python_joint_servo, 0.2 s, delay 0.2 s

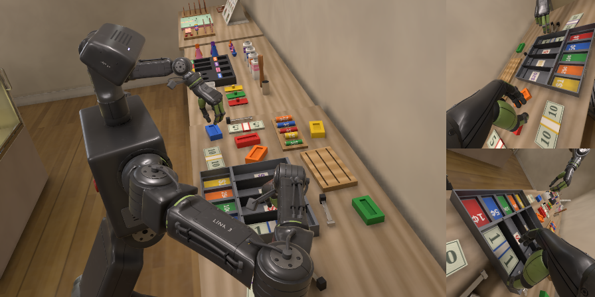R joints 74 65 -85 127 91 -49 -41, 367 -146 106, 23 1 -97, -5 100 0, 78, tips 15 0 124, 24 93 126, 6 93 125, -10 40 66, -21 39 59. L joints 64 97 -63 121 112 -57 -32, 354 338 182, 0 -1 -100, -63 78 0, 16, tips 15 -31 124, 24 -63 125, 6 -63 125, -10 -41 66, -21 -39 60. Torso joints 454. Base. Camera -1 -879 847, 25 81 -53, 92 -37 -12
right.servo_j([1.290, 1.139, -1.482, 2.215, 1.582, -0.857, -0.707])
right.gripper.move(0.078)
right.move_thumb(0.015, 0.000, 0.124)
right.move_index(0.024, 0.093, 0.126)
right.move_middle(0.006, 0.093, 0.125)
right.move_ring(-0.010, 0.040, 0.066)
right.move_little(-0.021, 0.039, 0.059)
left.servo_j([1.119, 1.687, -1.102, 2.118, 1.950, -0.989, -0.552])
left.gripper.move(0.016)
left.move_thumb(0.015, -0.031, 0.124)
left.move_index(0.024, -0.063, 0.125)
left.move_middle(0.006, -0.063, 0.125)
left.move_ring(-0.010, -0.041, 0.066)
left.move_little(-0.021, -0.039, 0.060)
torso.move(0.454)
base.move(0.000, 0.000, 0.000)

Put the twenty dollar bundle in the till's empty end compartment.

right.servo_j([1.301, 1.147, -1.498, 2.145, 1.871, -1.003, -1.136])
right.move_ring(-0.010, 0.040, 0.065)
left.move_thumb(0.014, -0.031, 0.124)
